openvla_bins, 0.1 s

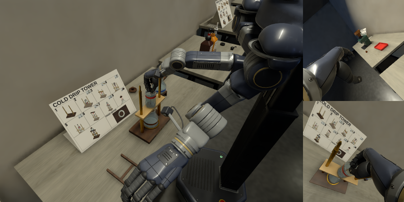R -5 -57 874, -7 75 66, -79 -45 42, 5, tips 16 37 124, 21 57 126, 3 57 125, -12 73 122, -28 75 109. L -27 218 426, -39 85 36, 68 -1 73, 74, tips 15 -2 124, 21 -91 126, 4 -92 125, -12 -92 122, -28 -93 107. Base. Camera 794, 0 -75 -66

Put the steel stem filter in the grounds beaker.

128 128 128 128 128 128 0 127 122 131 129 130 129 128 132 131 128 128 128 128 128 128 128 128 128 128 128 128 197 128 128 128 128 128 128 128 128 128 128 128 128 128 128 128 128 128 128
